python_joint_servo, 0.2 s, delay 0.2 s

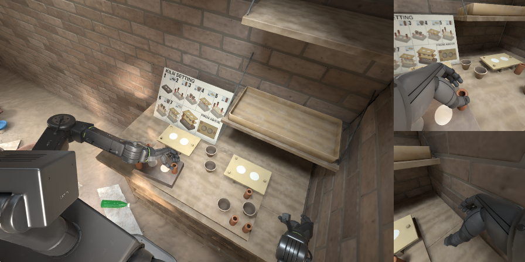R joints -19 56 36 117 44 -66 79, 469 -499 166, 56 32 -76, 50 -86 0, 70, tips 13 -2 104, 18 81 106, 3 81 105, -10 81 102, -23 79 90. L joints 75 45 -92 128 28 -52 116, 462 1 123, 2 -65 -76, -100 -2 -1, 32, tips 13 -17 105, 18 -62 106, 3 -62 105, -11 -60 102, -23 -61 92. Torso joints 659. Base. Camera 98 -270 897, 58 28 -77, 49 -87 5
right.servo_j([-0.333, 0.979, 0.633, 2.044, 0.772, -1.159, 1.375])
right.gripper.move(0.070)
right.move_thumb(0.013, -0.002, 0.104)
right.move_index(0.018, 0.081, 0.106)
right.move_middle(0.003, 0.081, 0.105)
right.move_ring(-0.010, 0.081, 0.102)
right.move_little(-0.023, 0.079, 0.090)
left.servo_j([1.303, 0.793, -1.609, 2.235, 0.497, -0.913, 2.022])
left.gripper.move(0.032)
left.move_thumb(0.013, -0.017, 0.105)
left.move_index(0.018, -0.062, 0.106)
left.move_middle(0.003, -0.062, 0.105)
left.move_ring(-0.011, -0.060, 0.102)
left.move_little(-0.023, -0.061, 0.092)
torso.move(0.659)
base.move(0.000, 0.000, 0.000)

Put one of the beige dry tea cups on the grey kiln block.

right.servo_j([-0.331, 0.982, 0.635, 2.045, 0.775, -1.163, 1.375])
right.move_index(0.018, 0.081, 0.105)
right.move_middle(0.003, 0.080, 0.105)
right.move_ring(-0.010, 0.082, 0.102)
right.move_little(-0.024, 0.081, 0.089)
left.servo_j([1.470, 0.618, -1.662, 1.913, 0.782, -0.779, 1.787])
left.gripper.move(0.071)
left.move_thumb(0.013, 0.003, 0.105)
left.move_index(0.018, -0.081, 0.106)
left.move_middle(0.003, -0.081, 0.106)
left.move_ring(-0.011, -0.081, 0.102)
left.move_little(-0.024, -0.082, 0.089)
torso.move(0.657)
